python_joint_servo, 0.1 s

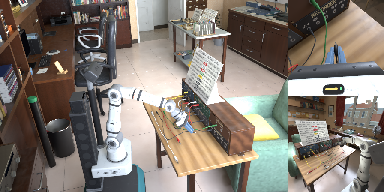R joints 16 3 105 -11 32 16, 598 -181 839, 59 -28 -76, -42 -91 0, 10. Torso joints 124. Camera 257 -1567 1862, 3 88 -47, 100 -7 -7
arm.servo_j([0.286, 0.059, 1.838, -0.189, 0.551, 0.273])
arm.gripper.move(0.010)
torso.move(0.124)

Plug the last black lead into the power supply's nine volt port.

arm.servo_j([0.258, 0.068, 1.827, -0.007, 0.539, 0.007])
arm.gripper.move(0.000)
